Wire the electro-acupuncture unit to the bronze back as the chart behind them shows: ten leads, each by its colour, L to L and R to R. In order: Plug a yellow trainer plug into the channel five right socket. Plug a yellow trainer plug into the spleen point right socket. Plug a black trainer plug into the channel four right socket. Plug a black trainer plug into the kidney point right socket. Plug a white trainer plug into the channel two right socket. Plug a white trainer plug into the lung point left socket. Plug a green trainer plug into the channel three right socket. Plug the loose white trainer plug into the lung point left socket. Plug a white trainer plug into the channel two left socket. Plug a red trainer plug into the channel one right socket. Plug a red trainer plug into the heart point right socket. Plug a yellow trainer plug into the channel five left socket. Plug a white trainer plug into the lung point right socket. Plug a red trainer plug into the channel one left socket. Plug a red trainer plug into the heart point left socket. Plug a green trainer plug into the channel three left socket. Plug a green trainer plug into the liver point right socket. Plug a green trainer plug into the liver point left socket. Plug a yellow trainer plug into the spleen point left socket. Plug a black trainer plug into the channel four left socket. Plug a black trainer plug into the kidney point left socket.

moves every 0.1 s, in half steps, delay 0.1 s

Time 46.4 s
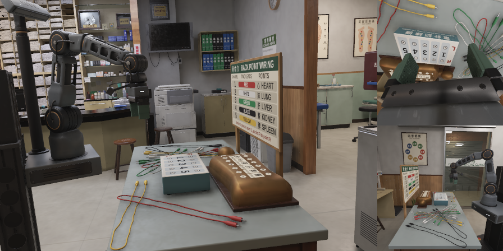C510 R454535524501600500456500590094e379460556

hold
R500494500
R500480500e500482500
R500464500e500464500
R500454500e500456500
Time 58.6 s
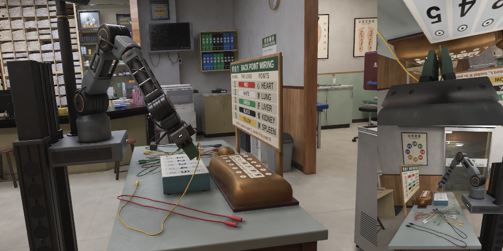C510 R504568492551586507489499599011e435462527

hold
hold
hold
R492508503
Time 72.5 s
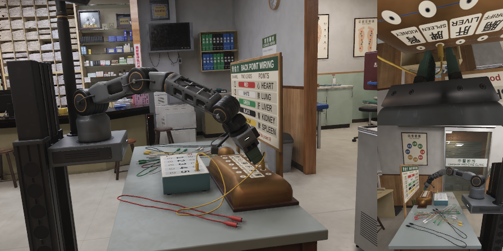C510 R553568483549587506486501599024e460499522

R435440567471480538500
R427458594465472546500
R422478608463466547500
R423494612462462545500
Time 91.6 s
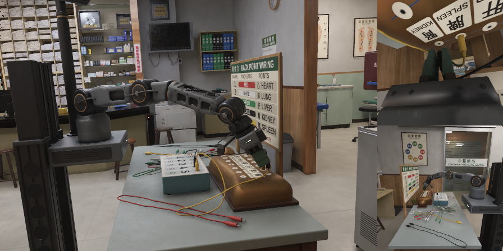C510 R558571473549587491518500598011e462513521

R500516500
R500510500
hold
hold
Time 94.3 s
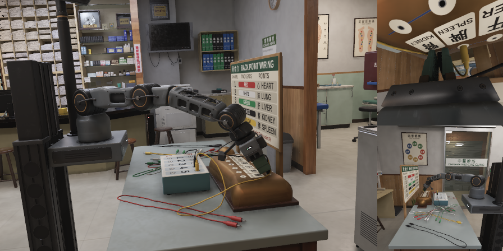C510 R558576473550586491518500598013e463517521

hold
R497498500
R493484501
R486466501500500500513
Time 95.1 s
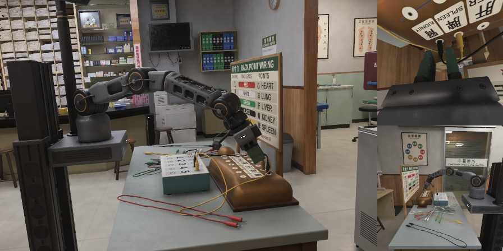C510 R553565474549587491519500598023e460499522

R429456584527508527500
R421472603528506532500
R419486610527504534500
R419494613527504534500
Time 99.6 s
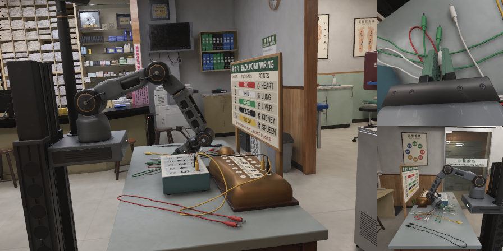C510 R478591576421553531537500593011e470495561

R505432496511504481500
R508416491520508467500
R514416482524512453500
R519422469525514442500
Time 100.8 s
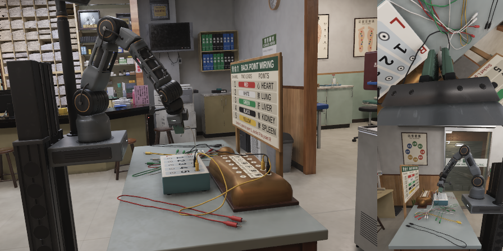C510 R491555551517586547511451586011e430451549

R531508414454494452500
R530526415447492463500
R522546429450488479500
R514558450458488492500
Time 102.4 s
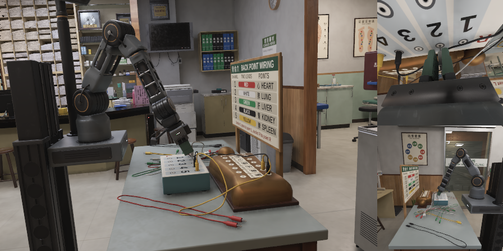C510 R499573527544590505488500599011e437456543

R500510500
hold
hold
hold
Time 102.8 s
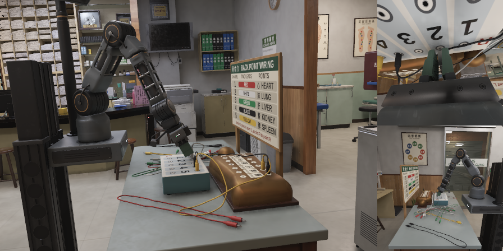C510 R499574527544590505488500599011e438457543

R500512500
R500520500
R500526500
R500532500
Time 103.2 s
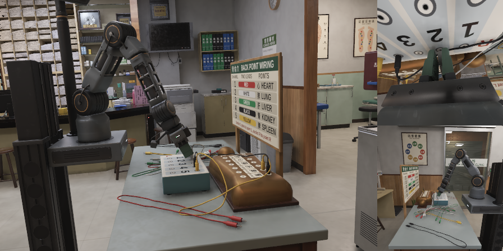C510 R499575527545589505488500599011e438458542

hold
R500518500
R500508500
R500498500
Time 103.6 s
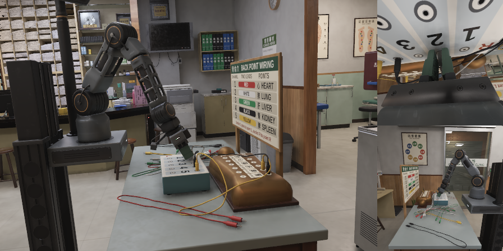C510 R499577527546589505488500599011e440459542

R500496500
hold
hold
R500498500
R500500500500500500512
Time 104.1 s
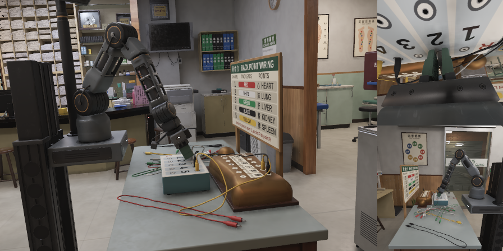C510 R499577527544590505488500599011e439458542

hold
hold
hold
hold
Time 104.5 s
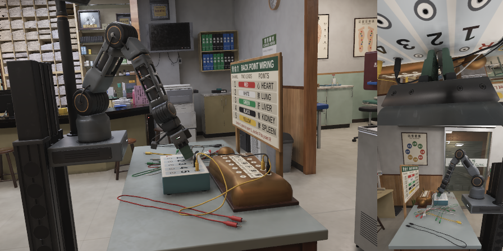C510 R499577527544590505488500599017e439458542

hold
R498498501
R494484499
R488466497500500500513
R480446498502502499500
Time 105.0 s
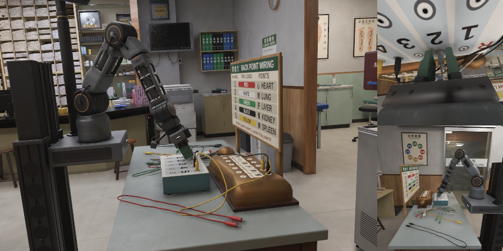C510 R498575527544590505488500599023e438457543

R478434502504504499500
R485432517519518498500
R499438537533532497500
R514454563545536502500
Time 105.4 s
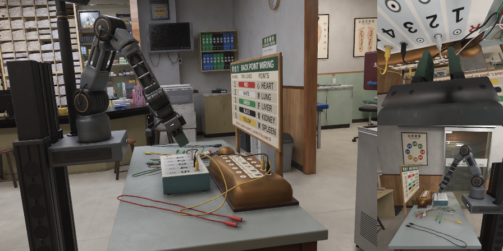C510 R494562528545589508494494600033e427450547

R523468584553532509500
R529482594555530518500
R532494602554526526500
R535504605552524533500
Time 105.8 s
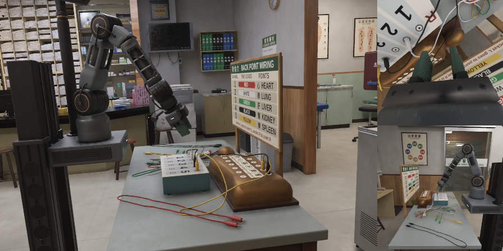C510 R498554545544585529520459589036e424448551

R536512607549522540500
R535518608545520544500
R535524605540518547500
R535532602535518551500
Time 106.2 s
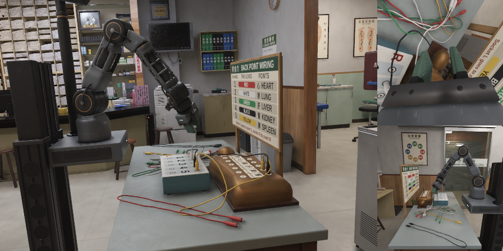C510 R506556568527580553548441565036e436454554

R535540602532516556500
R533548599526516559500
R532558595520516561500
R529568584514516560500
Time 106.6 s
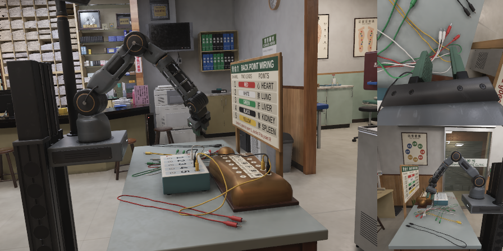C510 R513564590502572569577455545036e453467559

R526578571509514557500
R517576550504512547500
R508568529503510536500
R503548513503508523500
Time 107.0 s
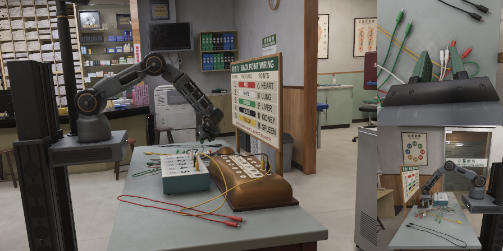C510 R518579605481564575593489534036e467488565

R501530504500506513500
R501514502499502506500
hold
R500502500
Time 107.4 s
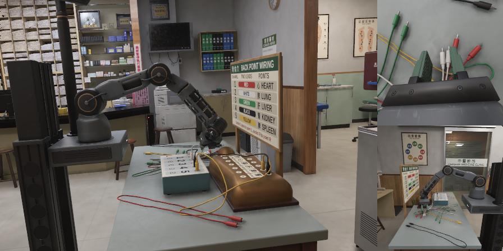C510 R519587607476560576595500530036e471497566

hold
R499502498500502500479
R494506492500504500500
R488510484500508500500
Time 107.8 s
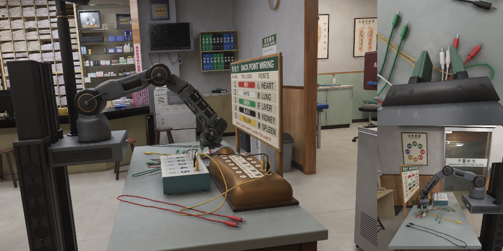C510 R519587607476560576595500530036e471497566

R488514482500510500500
R489516483500510500500
R493516491
R497514500
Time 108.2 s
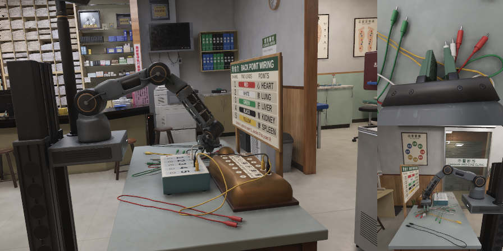C510 R516590604481560578597500523015e470496564

R499510511
R495504522
R491502527
R492500529
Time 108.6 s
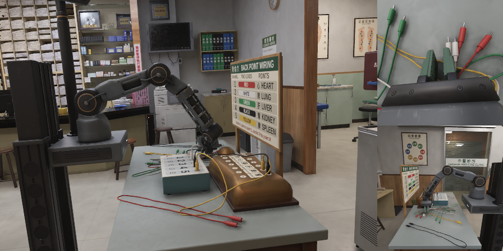C510 R515592606482560578597500523015e471497565

R495500529
R494500531
R492500529
R492500529
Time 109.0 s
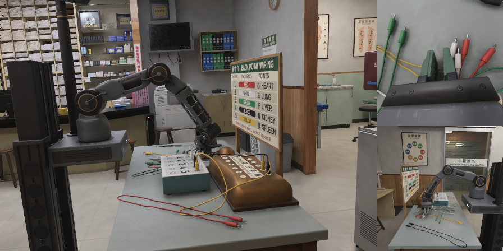C510 R514592612482560578597500523015e470496569

R494500528
R496498524500500500521
R501488517503500500500
R507476512506500501500
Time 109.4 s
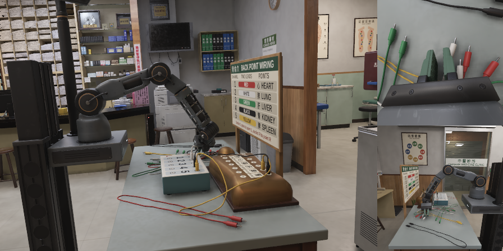C510 R512592618482560578597500523015e470496572

R516474513508500501500
R517478515510500503500
R510488510507500502500
hold
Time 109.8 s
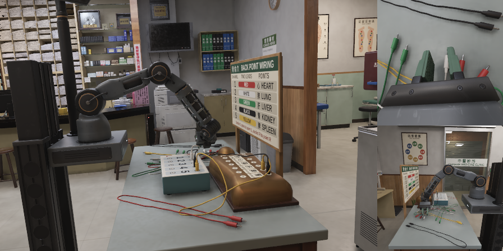C510 R515587621481556581597500523032e470495573

hold
hold
hold
hold
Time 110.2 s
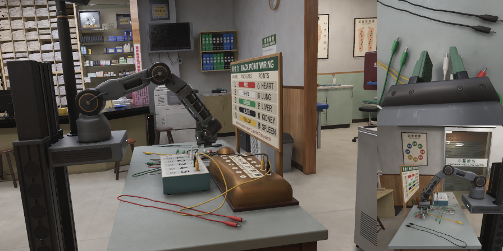C510 R515586621481555581597500523036e470496573

hold
hold
R502502503503506500485
R503504508503514500500
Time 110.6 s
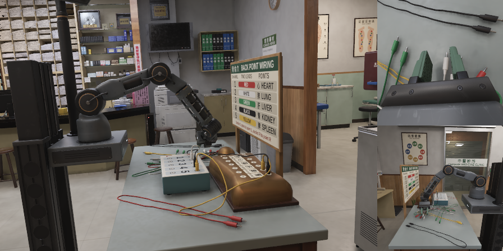C510 R515586621481555581597500523036e470496573

R504506512506522501500
R507506515506526501500
R504510512506522501500
R503514508503514500500
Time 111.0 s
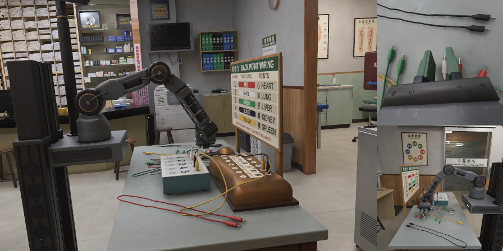C510 R517588624493551585600500508021e469495573

R500518503
R500518500
R500518500
R500518500
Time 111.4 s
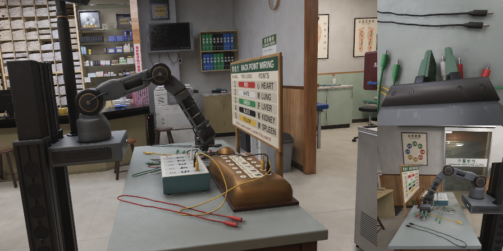C510 R517591625498550586600500502021e470497574

R500512500
R500504500500500500505
hold
hold
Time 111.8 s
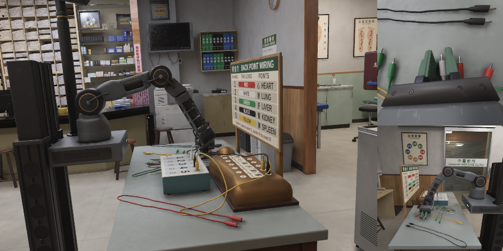C510 R517593625498550586600500502021e470499574

hold
hold
hold
R502502499
R503502490
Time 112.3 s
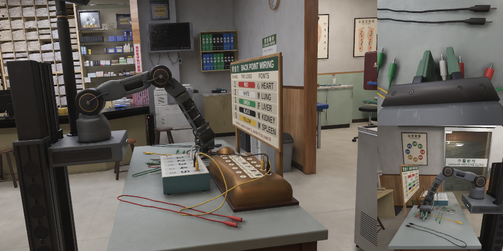C510 R517593625498550586600500502025e470499574

R505502481
R504504476
R501506479
R502506486500500500475
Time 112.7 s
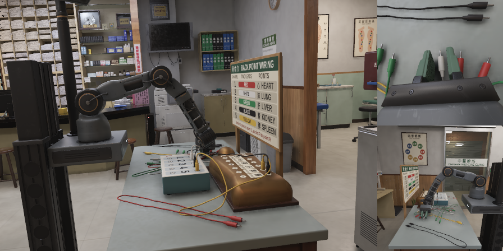C510 R517593621498550587600500503026e471499572

hold
hold
R499510496
hold
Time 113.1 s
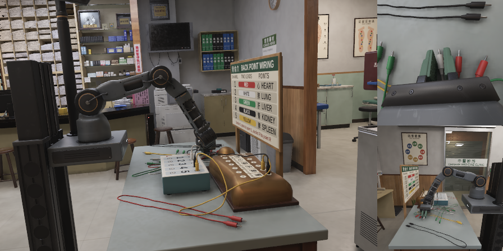C510 R518593621498549587600498503012e471499571

hold
hold
hold
R496490498
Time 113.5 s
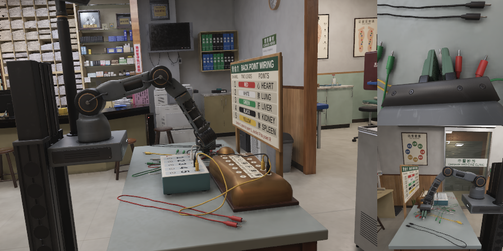C510 R518593621498549587600498503011e471499571

R496468495497500500500
R501436489495494484500
R504416476490486465500
R508412455484480451500
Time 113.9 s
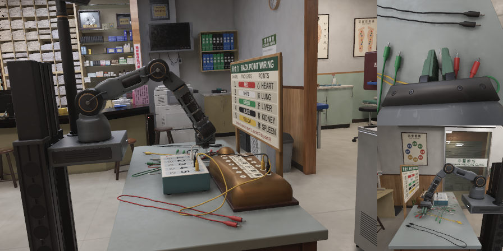C510 R518584619500552585599491506011e469492571

R512418434481478444500
R514430418480478442500
R515442409475480443500
R516452401471480444500
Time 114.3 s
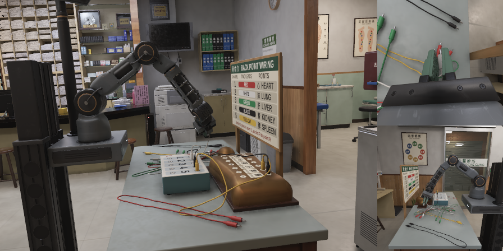C510 R520567603512562577585453524011e459474565

R515460396467478445500
R517466392465476446500
R517472390463476450500
R517480387458474454500
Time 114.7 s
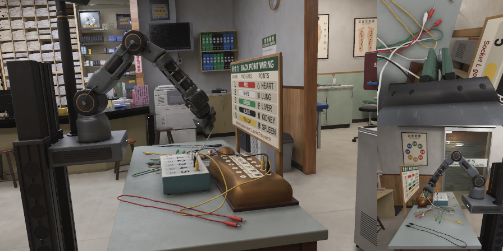C510 R523558581528572564555433551011e450464557

R519486385455472456500
R519492385455472459500
R517496387453470463500
R516504388451468467500
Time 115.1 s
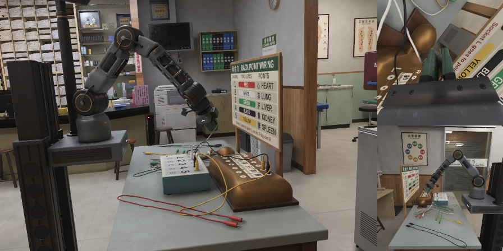C510 R527555556541579546520443579011e445461550

R515512391449466471500
R514524395449464477500
R512534406449464481500
R510542429457466488500
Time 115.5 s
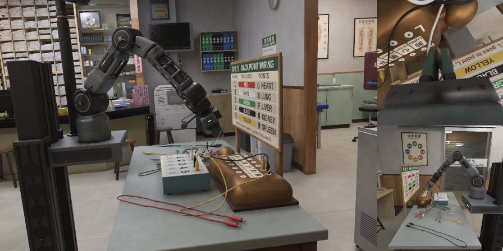C510 R530559533548583527488476596011e445462544

R506546449465470495500
R502540473478478497500
R501530489487486500500
R500516497493494501500
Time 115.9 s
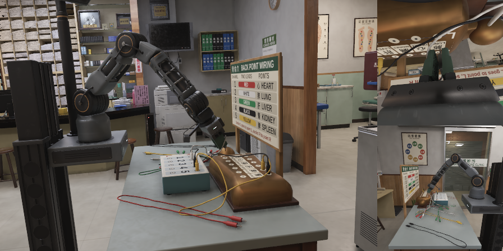C510 R531568523547586518468498595011e449468540

R500506500497498500500
hold
hold
hold
R497510500
